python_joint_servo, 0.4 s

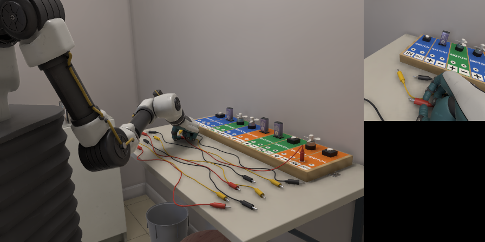R joints 7 15 93 4 -57 55, 528 -333 860, 31 33 -89, 73 -68 1, 0, tips 18 35 106, 19 57 107, 7 44 68, -10 40 61, -21 40 55. Torso joints 412. Base. Camera -570 -655 1261, 92 27 -28, 26 -96 -5
arm.servo_j([0.126, 0.268, 1.631, 0.073, -0.987, 0.968])
arm.gripper.move(0.000)
arm.move_thumb(0.018, 0.035, 0.106)
arm.move_index(0.019, 0.057, 0.107)
arm.move_middle(0.007, 0.044, 0.068)
arm.move_ring(-0.010, 0.040, 0.061)
arm.move_little(-0.021, 0.040, 0.055)
torso.move(0.412)
base.move(0.000, 0.000, 0.000)

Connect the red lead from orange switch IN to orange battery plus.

arm.servo_j([0.272, 0.259, 1.641, -0.163, -1.304, 0.662])
arm.move_thumb(0.018, 0.038, 0.104)
arm.move_index(0.019, 0.053, 0.106)
arm.move_middle(0.007, 0.045, 0.064)
arm.move_ring(-0.010, 0.041, 0.059)
arm.move_little(-0.021, 0.041, 0.053)
